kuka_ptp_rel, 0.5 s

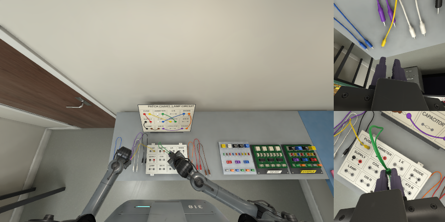R joints -16 31 -58 118 15 -59 6, 213 -30 196, 31 29 -90, 68 -74 0, 10. L joints -31 19 -13 105 -3 -97 -18, 142 315 124, -37 30 -88, -64 -77 0, 17. Torso joints 728. Base. Head 0 69. Camera 216 0 1015, 36 0 -93, 0 -100 0

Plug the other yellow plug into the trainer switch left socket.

R: PTP_REL {A1 1.07, A2 -9.35, A3 -4.67, A4 -25.11, A5 9.06, A6 30.68, A7 2.73}
R: GRIP(0.2)
L: PTP_REL {A1 9.89, A2 2.87, A3 -10.43, A4 -18.82, A5 -1.46, A6 6.45, A7 2.76}
